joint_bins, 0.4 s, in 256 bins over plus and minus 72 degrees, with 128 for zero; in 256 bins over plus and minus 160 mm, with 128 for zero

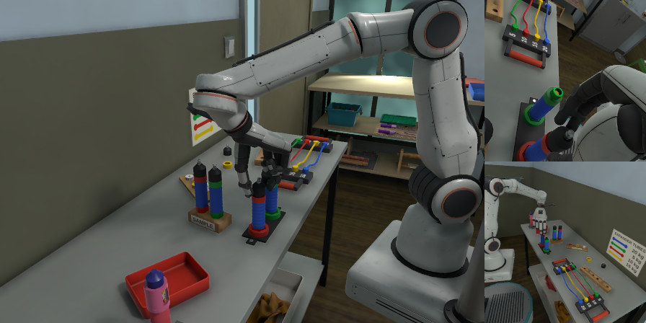R joints -43 11 101 -64 121 102, 430 206 145, 0 0 -100, -13 -99 0, 41, tips 21 35 177, 34 97 178, 9 97 178, -14 57 93, -31 56 84. Torso joints 392. Base. Camera -74 828 567, 61 -68 -41, -75 -66 -1

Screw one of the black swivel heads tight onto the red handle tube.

121 98 162 129 71 97 77 128 128 128 128 128 128 128 128 128 128 128 128 129 127 128 128 128 128 128
